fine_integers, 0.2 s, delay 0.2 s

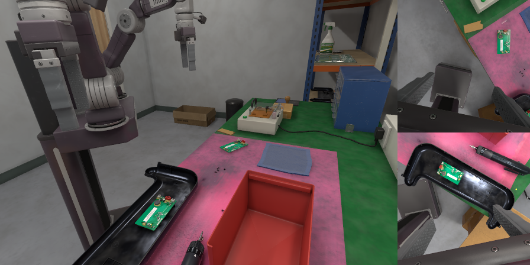R 70 -538 1081, 0 0 -100, 1 -100 0, 110. L 402 -57 1086, 0 0 -100, 0 -100 0, 110. Camera 185 -958 1189, 24 88 -40, 96 -29 -6
6977,-53834,108126,-31388,-235,14,11000,40230,-5742,108631,-31403,-1,5,11000

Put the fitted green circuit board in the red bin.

10503,-52149,101693,-31229,-3623,-35,9900,40273,-5710,108580,-31413,0,6,11000
